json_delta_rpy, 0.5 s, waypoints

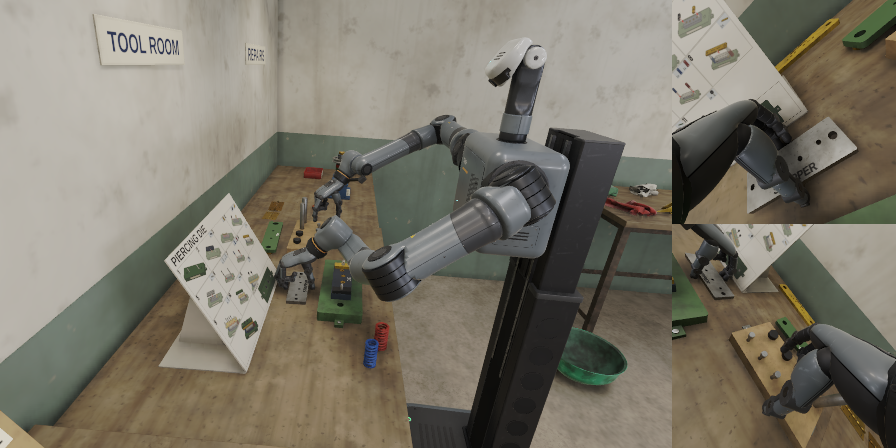R 518 -359 112, -1 -1 -100, 88 48 -1, 53, tips 17 0 123, 28 94 125, 6 44 75, -13 40 67. L 576 -27 15, 7 1 -100, -99 -8 -7, 62, tips 17 15 121, 25 -65 124, 6 -64 124, -13 -40 67. Base. Camera 385 976 633, 7 -92 -38, -99 -10 6

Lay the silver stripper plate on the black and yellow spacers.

{"right": {"position": {"x": 0.9, "y": -0.1, "z": -0.4}, "rotation": {"roll": 0.0, "pitch": 0.1, "yaw": 0.0}, "grip": 0.54, "thumb": {"thumb_x": 0.0, "thumb_y": 0.1, "thumb_z": 0.0}, "index": {"index_x": -0.2, "index_y": 0.0, "index_z": 0.0}, "middle": {"middle_x": 0.0, "middle_y": 0.7, "middle_z": -0.5}, "ring": {"ring_x": 0.0, "ring_y": 0.1, "ring_z": 0.0}}, "left": {"position": {"x": 0.7, "y": 1.2, "z": -6.0}, "rotation": {"roll": 0.2, "pitch": 0.0, "yaw": 0.0}, "grip": 0.40, "thumb": {"thumb_x": 0.1, "thumb_y": -19.4, "thumb_z": 3.4}, "index": {"index_x": -0.3, "index_y": 5.6, "index_z": -0.7}, "middle": {"middle_x": 0.0, "middle_y": 7.3, "middle_z": -1.3}, "ring": {"ring_x": -0.4, "ring_y": -0.1, "ring_z": -0.1}}}
